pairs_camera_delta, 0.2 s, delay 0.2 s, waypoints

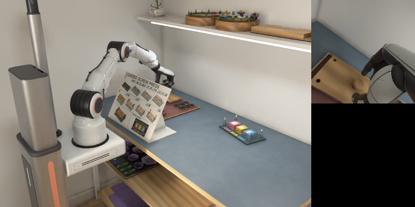R 62 -100 2140, 6 91 41, 80 -29 52, 33, tips 21 29 176, 21 105 178, 9 61 105, -14 57 94, -31 56 84. Base. Camera 799, -1 -92 -38

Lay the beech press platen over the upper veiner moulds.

position x=+3 y=+14 z=+7 rotation rx=-0.3 ry=+0.2 rz=+0.0 grip=-9 thumb thumb_x=+0 thumb_y=+6 thumb_z=+0 index index_x=+0 index_y=-8 index_z=+0 middle middle_x=+0 middle_y=+0 middle_z=+0 ring ring_x=+0 ring_y=+1 ring_z=-1 little little_x=+1 little_y=+0 little_z=-1 | base forward=+0 left=+0 turn_left=+0.0
